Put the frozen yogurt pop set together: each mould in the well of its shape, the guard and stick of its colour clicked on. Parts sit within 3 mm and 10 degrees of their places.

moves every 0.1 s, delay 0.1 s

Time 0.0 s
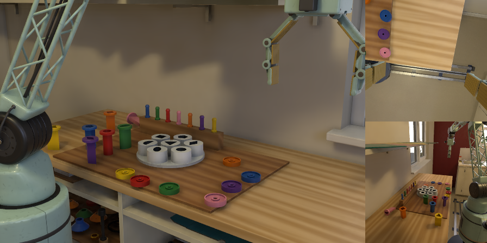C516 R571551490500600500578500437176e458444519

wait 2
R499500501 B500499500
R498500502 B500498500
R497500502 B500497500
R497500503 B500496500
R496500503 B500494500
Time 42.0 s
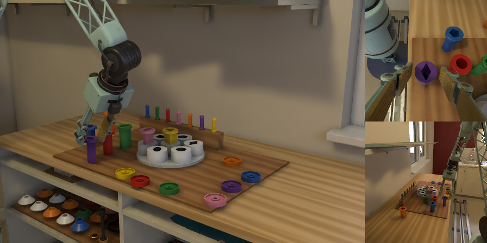C516 R425612599462582543575500566057e387450582

hold
hold
R500499500500500500490
R500493500500500500490
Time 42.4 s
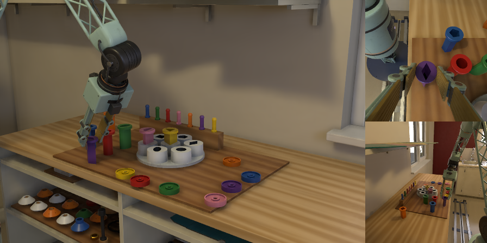C516 R425612599462582543575500566049e387450582

R501484500500501500490
R506471501500504499500
R512462502500508500500
R521460503501513501500
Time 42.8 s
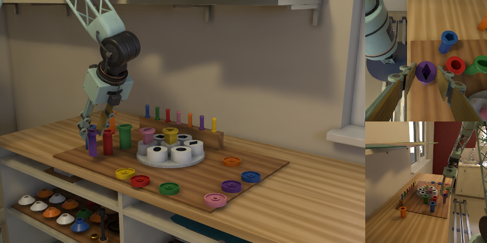C516 R427601599466583544579500561049e379446584

R529466503502517501500
R536473504502519500500
R538480505502520500500
R541485506501520500500
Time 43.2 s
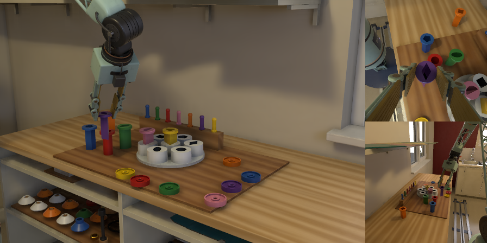C516 R441589601477582552592501540049e374443583

R542489505501520499500
R543491506501521498500
R543493506501521498500
R544493506501521498500
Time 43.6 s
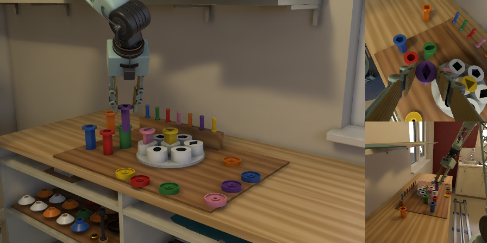C516 R458585603491582556599501514049e375444583

R544494506501521498500
R543494506501521498500
R543494507501521498500
R544495507500521498500
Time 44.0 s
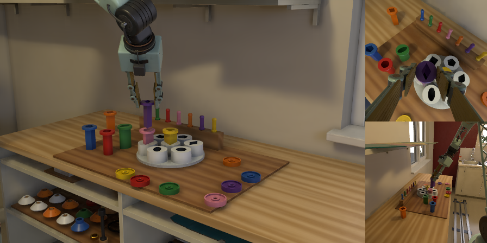C516 R475582606507582557599502486049e377445584

R544496507500521498500
R544499506500521498500
R543502506500522497500
R543509507500521497500
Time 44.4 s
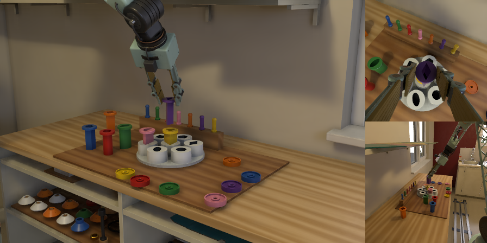C516 R493582609522582553591502459049e379446587

R541517507499520497500
R534528505499516498500
R523535504500511498500
R511531501500506498500
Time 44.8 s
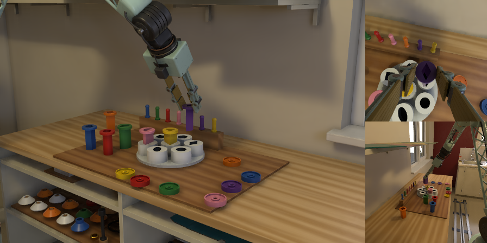C516 R507591611533582546580501441049e387449589

R503524501
R500511500
R500505500
hold
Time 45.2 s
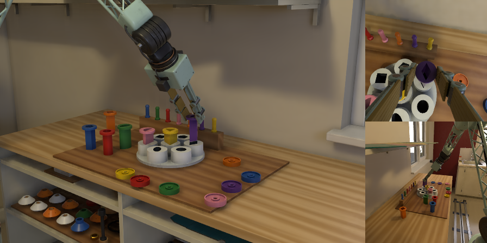C516 R508597611535582546579500439049e390451589

hold
R500502501
R500503501500499501500
R500507501
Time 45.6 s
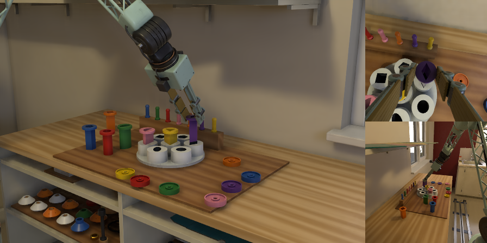C516 R508598611535582545579500439049e390451589

R500510500
R500512500
R500513499
R500516500
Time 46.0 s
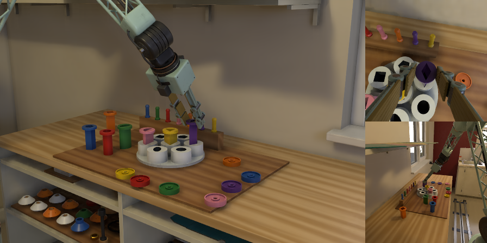C516 R508602611534582546580501439049e393453588

R500519500
R500518500
R500513500
R500506500
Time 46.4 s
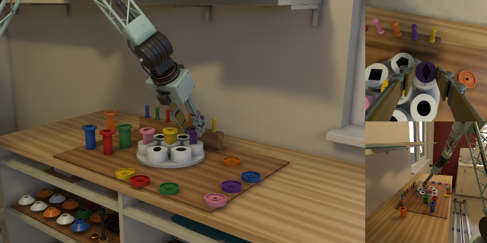C516 R508609611534582546580501440049e397456588

R499502500500500500500
hold
hold
R500502500500500501513
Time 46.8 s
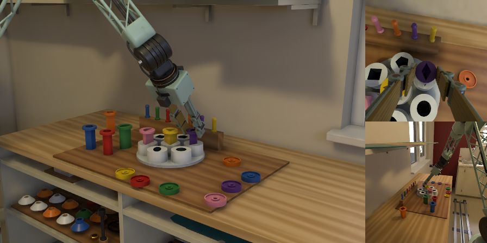C516 R508609611535582546580500439049e397456587

hold
hold
hold
R500499500
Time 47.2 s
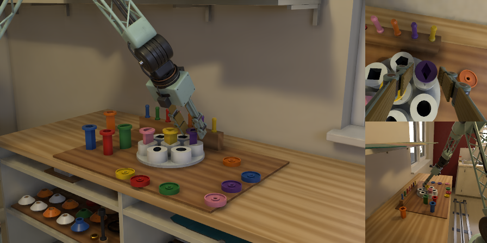C516 R508610611534582546580501439062e398456587

R500494500
R498487500500500500508
R492477501499499500500
R483472502499498500500
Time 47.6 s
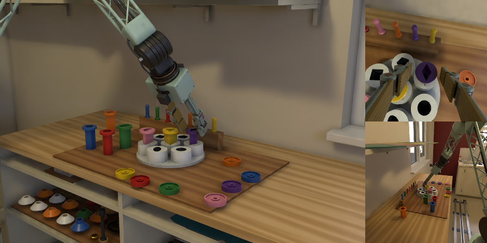C516 R507605611534582546580501440070e394454588

R469474504498496501500
R458480505497495502500
R452486506497494503500
R449492506497493503500
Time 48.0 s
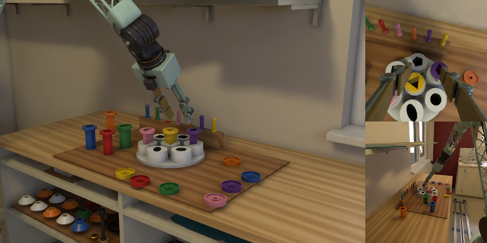C516 R491596613531584545583499444070e380445591

R448497506497492503500
R447499506497492504500
R447500506497492504500
R448501506497492504500
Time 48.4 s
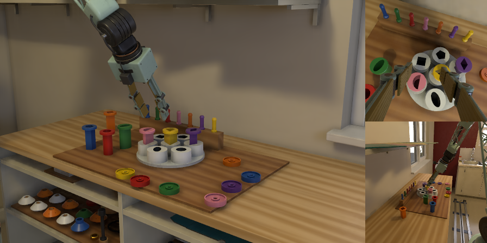C516 R470595615525586544588498452070e366439593

R448502507496492504500
R448503507496492504500
R447504507496492504500
R449506506497492504500
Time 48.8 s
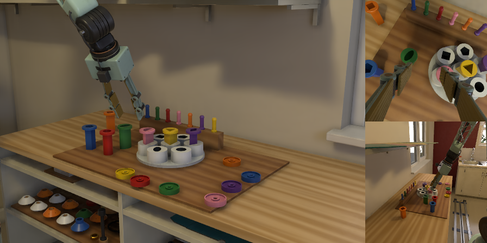C516 R449596618520589541592498461070e353434596

R456511505498494504500
R466515504498496503500
R480516502
R491514502
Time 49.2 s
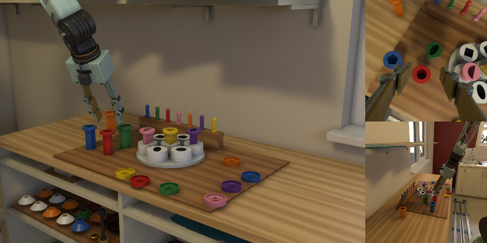C516 R434601619516590540594498466070e347433597

R498509500500499502500
hold
hold
hold
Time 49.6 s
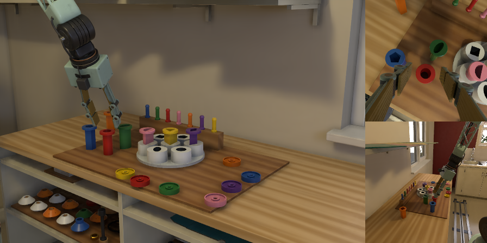C516 R434603619514590540594500467070e350433597

R501507500
R501513500500500501500
R501518500
R500517500
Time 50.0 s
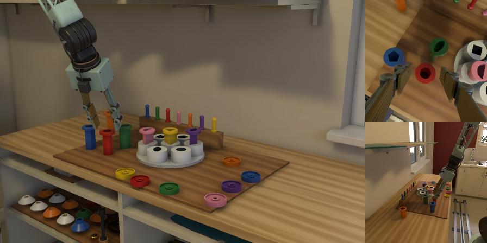C516 R434607619513591540594501467070e355435596

R500514500
R500510500
hold
hold
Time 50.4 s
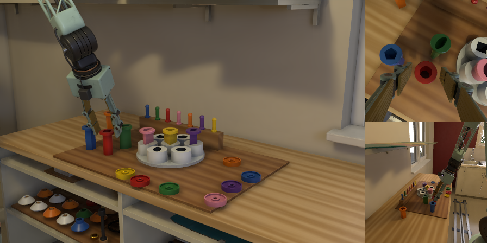C516 R434612619513591540594501467070e359436596

hold
R500500500499500500470
R500501500
R500500500500500500500
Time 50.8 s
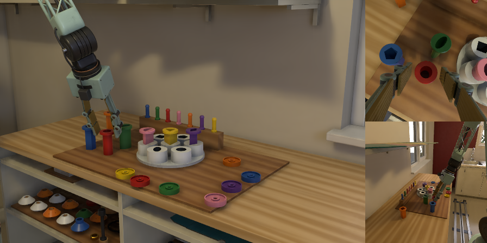C516 R434612619513591540594500467067e359436596

hold
hold
hold
R500499500500500500490
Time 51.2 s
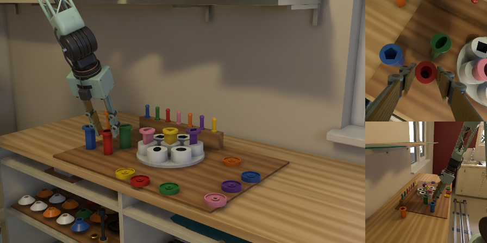C516 R434612619513591540594500467050e359436596

R500494500500500500490
R501485499500500500490
R505471498
R512461496
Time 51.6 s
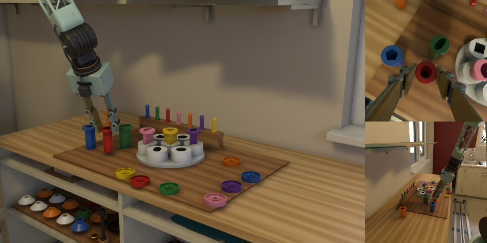C516 R435606619514591540594500467049e353434597

R523458491
R533462487
R541469484
R546475483
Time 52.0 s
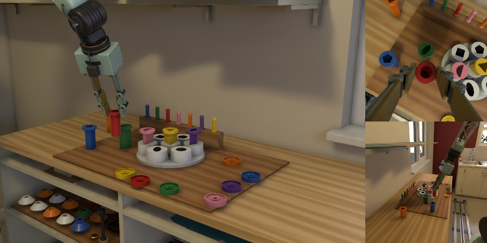C516 R446590614513591539595501467049e350433596

R550482481
R551486481
R552489480
R552492480
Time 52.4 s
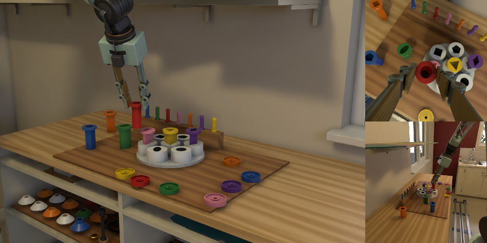C516 R467583607512591540595502468049e363438593

R552495480
R552500480
R551507481
R546516482
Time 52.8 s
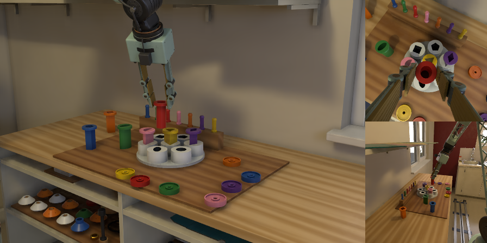C516 R487582599511591540595502468049e379445588

R535528487500501497500
R522535491
R511531496
R504522498
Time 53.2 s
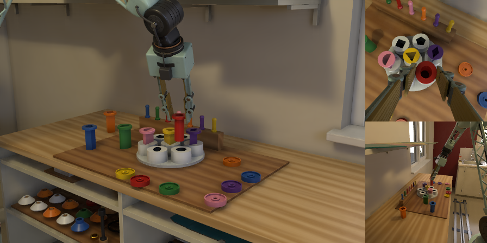C516 R498594595512591541595501468049e391453584

R500510499
R499504500
hold
hold
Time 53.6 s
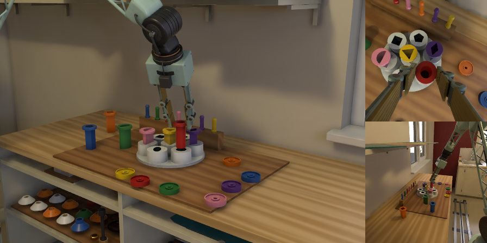C516 R498597595514591540594500467049e392453584

R501501500
R502503501
R501506501
R500508500
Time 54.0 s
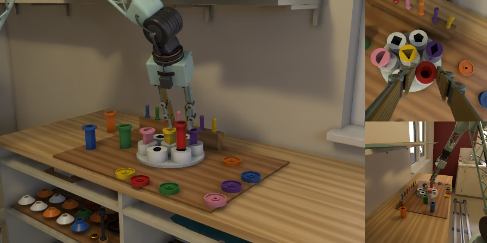C516 R498598595514591540594500467049e393454584

R500511500
R500513500
R501517500
R500519500
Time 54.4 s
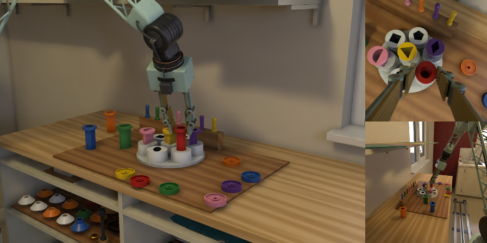C516 R498604595514591540594500467049e395455583

R500518500
R500512500
R500506500
hold
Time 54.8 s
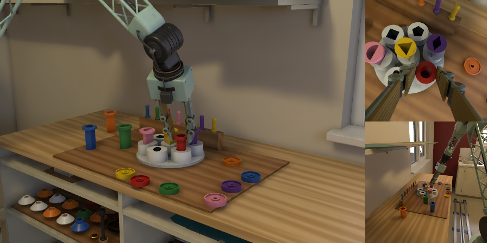C516 R498609595514591540594500467049e398457582

hold
R500502500500500501512
hold
hold
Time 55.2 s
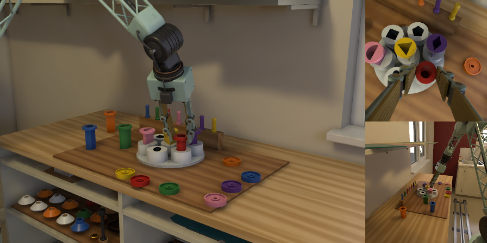C516 R498609595513591540594501467060e398458582

hold
R500495500
R500489500
R497482501500500500508
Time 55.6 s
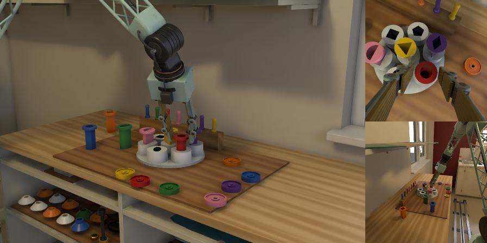C516 R498607595513591540594501467062e397457582

R494478503
R483478508501499499500
R469481515502497499500
R457487521503495499500
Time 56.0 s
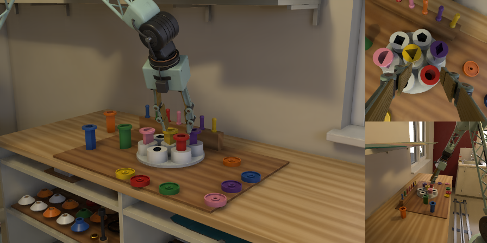C516 R492599598514590541595500468070e389451585

R451491524504494499500
R449495524505493500500
R449497523506492500500
R449499524506491501500
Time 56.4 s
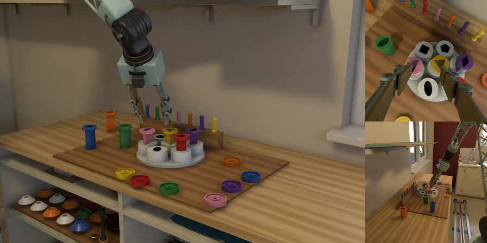C516 R471596608513587547597498476070e375443588

R448499524506492501500
R449499525506492501500
R449499524507492501500
R449500524507491502500
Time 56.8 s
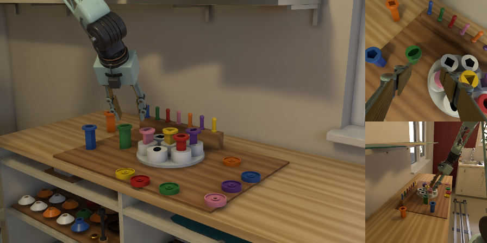C516 R450596617509583555599498486070e365439590

R448500524506491502500
R449502525506491501500
R448504525506492501500
R453507522505493502500
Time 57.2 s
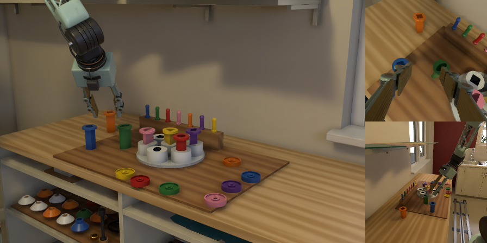C516 R429597627504579561600498496070e357436592

R458511520504495502500
R470514515503496502500
R483515508
R495512502
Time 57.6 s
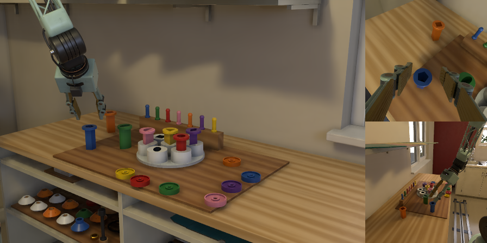C516 R416602633501576564600498500070e357436592

hold
hold
hold
R501507500499500501500
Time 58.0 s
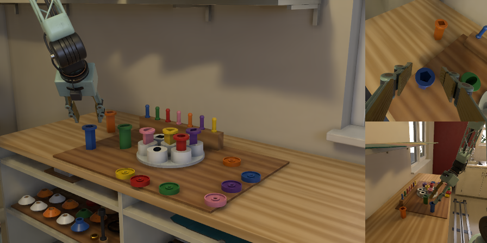C516 R416603633499576565600500501070e359436592

R501514500499499501500
R501518501
R500517500
R500514500
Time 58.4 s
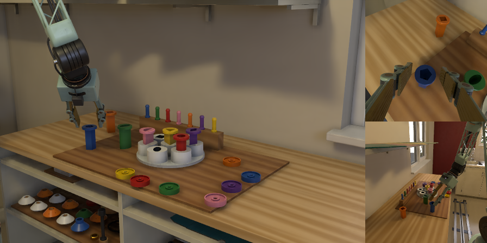C516 R416610633498577564600501502070e366439591

R500510499
R499505500
hold
hold
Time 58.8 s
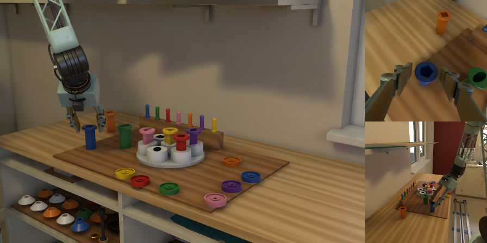C516 R416612633498577564600501502070e369440590

R500500500499500500470
hold
hold
hold
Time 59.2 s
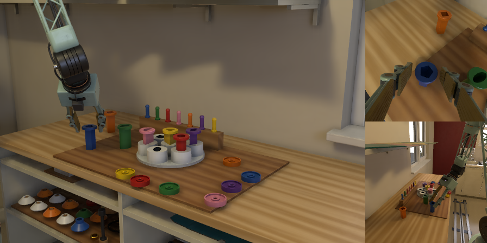C516 R416612633498577564600501502061e369440590

hold
hold
R500499500500500500490
R500493500500500500490
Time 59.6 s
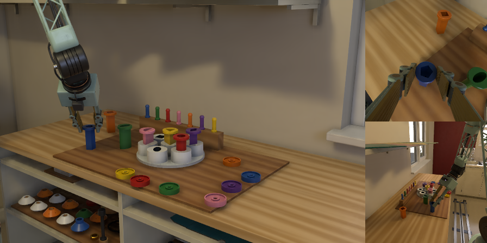C516 R416612633498577564600501502049e368440590

R501484500500500500490
R504469500500501500490
R509457500
R517453499501500500500
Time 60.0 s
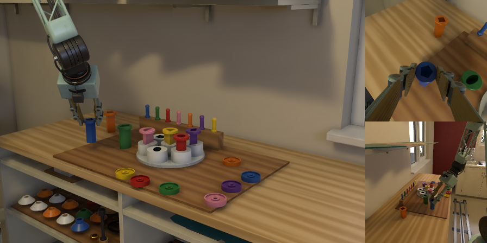C516 R418601633499578563600500501049e357435593

R529456498502500500500
R541465497
R549475497502501500500
R555487496502502499500
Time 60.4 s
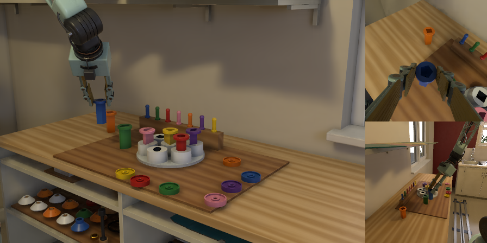C516 R432586632498578563600501501049e354434595

R557495496502503499500
R558501496
R558504497502503498500
R558506496
